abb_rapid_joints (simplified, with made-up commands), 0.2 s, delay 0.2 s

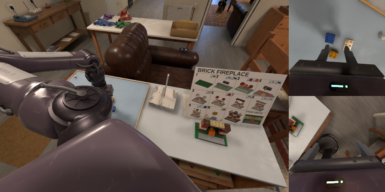R joints -23 141 33 101 -76 42 138, 471 -302 352, 3 -2 -100, -10 -100 1, 110. L joints 74 128 -100 118 -65 -1 -42, 164 536 72, 0 0 -100, -85 53 0, 46. Torso joints 771. Base. Head 54 50. Camera 98 63 637, 37 51 -77, 81 -59 0
T_ROB_R: MoveAbsJ [-23.1,140.9,33.0,101.4,-76.2,42.2,138.3], v10, fine, tool0;
T_ROB_R: g_MoveTo 110.0;
T_ROB_L: MoveAbsJ [73.6,127.6,-99.6,118.4,-65.2,-1.5,-42.2], v10, fine, tool0;
T_ROB_L: g_MoveTo 45.6;
Set_torso [771.0];
Set_base [0.0,0.0,0.0];
Set_head [53.9,50.5];

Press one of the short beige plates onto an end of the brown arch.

T_ROB_R: MoveAbsJ [-23.1,141.1,33.0,101.1,-76.4,42.5,138.0], v10, fine, tool0;
T_ROB_L: MoveAbsJ [71.9,129.0,-103.2,111.8,-60.5,0.5,-56.3], v150, fine, tool0;
Set_torso [769.0];
Set_base [-0.1,0.1,0.0];
Set_head [53.9,50.4];
